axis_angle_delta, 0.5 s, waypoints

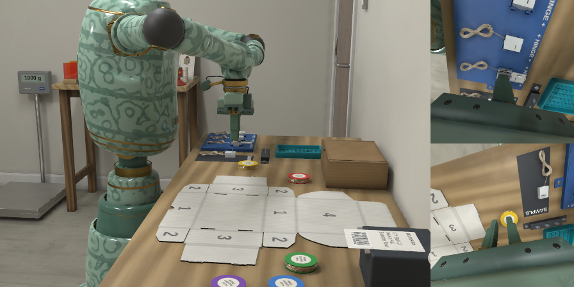R 372 -269 917, 0 0 -100, 0 100 0, 19. L 352 -55 862, -1 -1 -100, 100 -1 -1, 0. Base. Camera 517 -1730 1252, -13 96 -24, 99 13 0

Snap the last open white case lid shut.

right position: 0.2 0.9 0.0; rotation: 0.12 0.99 0.00 1.1
left position: 0.1 0.1 -0.7; gripper: 0.0
